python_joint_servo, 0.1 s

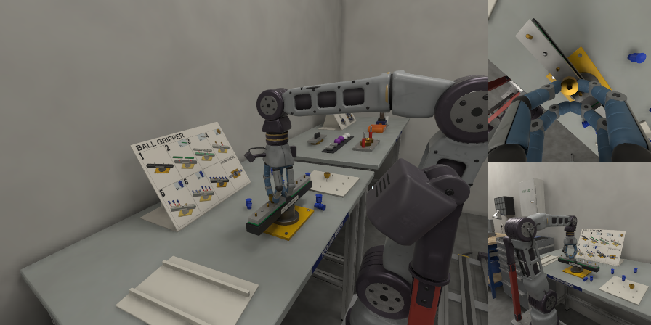R joints -4 -19 112 0 86 42, 588 22 112, 0 1 -100, 79 -61 0, 18, tips 18 -17 146, 18 17 146, -18 5 142, -18 -5 142. Torso joints 113. Base. Camera 254 590 424, 59 -75 -30, -80 -60 -8
arm.servo_j([-0.071, -0.325, 1.961, 0.007, 1.505, 0.726])
arm.gripper.move(0.018)
arm.move_thumb(0.018, -0.017, 0.146)
arm.move_index(0.018, 0.017, 0.146)
arm.move_middle(-0.018, 0.005, 0.142)
arm.move_ring(-0.018, -0.005, 0.142)
torso.move(0.113)
base.move(0.000, 0.000, 0.000)

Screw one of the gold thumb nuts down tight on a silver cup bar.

arm.servo_j([-0.084, -0.331, 1.966, 0.007, 1.505, 0.983])
arm.gripper.move(0.003)
arm.move_thumb(0.018, 0.012, 0.131)
arm.move_index(0.018, -0.023, 0.122)
arm.move_middle(-0.018, -0.022, 0.124)
arm.move_ring(-0.018, 0.023, 0.124)
